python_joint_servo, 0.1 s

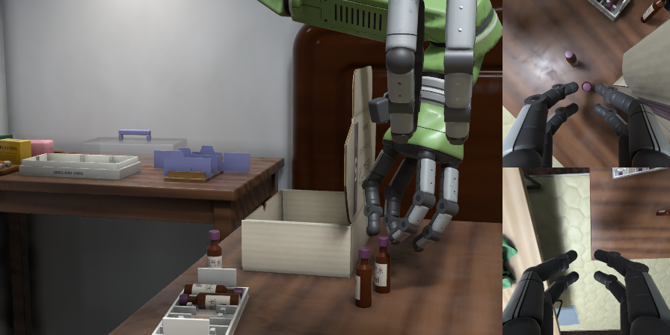R joints 7 27 56 21 133 130 36, 633 -269 231, 0 0 -100, 0 100 0, 23, tips 18 -20 147, 18 19 146, -18 19 146, -18 -20 146. L joints -7 40 22 15 51 -109 -4, 583 64 68, -24 -24 -94, -71 70 0, 23, tips 18 20 146, 18 -19 147, -18 -20 147, -18 20 147. Torso joints 776. Base. Camera 661 -846 286, -26 95 -16, 96 27 0
right.servo_j([0.129, 0.475, 0.971, 0.362, 2.321, 2.270, 0.622])
right.gripper.move(0.023)
right.move_thumb(0.018, -0.020, 0.147)
right.move_index(0.018, 0.019, 0.146)
right.move_middle(-0.018, 0.019, 0.146)
right.move_ring(-0.018, -0.020, 0.146)
left.servo_j([-0.129, 0.703, 0.392, 0.254, 0.887, -1.902, -0.073])
left.gripper.move(0.023)
left.move_thumb(0.018, 0.020, 0.146)
left.move_index(0.018, -0.019, 0.147)
left.move_middle(-0.018, -0.020, 0.147)
left.move_ring(-0.018, 0.020, 0.147)
torso.move(0.776)
base.move(0.000, 0.000, 0.000)

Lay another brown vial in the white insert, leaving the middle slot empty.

right.servo_j([0.129, 0.474, 0.972, 0.362, 2.321, 2.271, 0.621])
right.gripper.move(0.024)
right.move_index(0.018, 0.020, 0.146)
right.move_middle(-0.018, 0.020, 0.146)
left.servo_j([-0.132, 0.707, 0.367, 0.260, 0.876, -1.878, -0.085])
left.gripper.move(0.012)
left.move_thumb(0.018, 0.015, 0.146)
left.move_index(0.018, -0.015, 0.147)
left.move_middle(-0.018, -0.014, 0.146)
left.move_ring(-0.018, 0.014, 0.146)
